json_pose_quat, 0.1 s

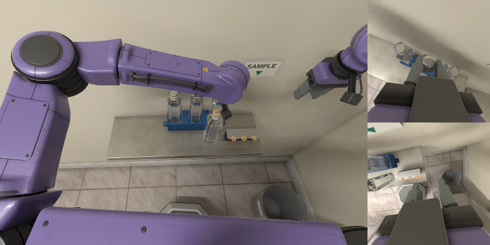R 489 -365 303, 21 2 -98, 9 -100 0, 44. L 524 -35 281, 64 23 -74, 34 -94 0, 33. Base. Head 3 59. Camera 118 3 705, 52 3 -85, 5 -100 0
{"right": {"position": [0.489, -0.365, 0.303], "rotation": [0.004, -0.994, -0.044, -0.103], "gripper": 0.044}, "left": {"position": [0.524, -0.035, 0.281], "rotation": [0.061, -0.918, -0.160, -0.357], "gripper": 0.033}, "base": [0.000, 0.000, 0.000], "head": [0.051, 1.021]}

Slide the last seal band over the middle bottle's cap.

{"right": {"position": [0.489, -0.365, 0.304]}, "left": {"position": [0.527, -0.035, 0.273], "gripper": 0.030}, "head": [0.049, 1.021]}
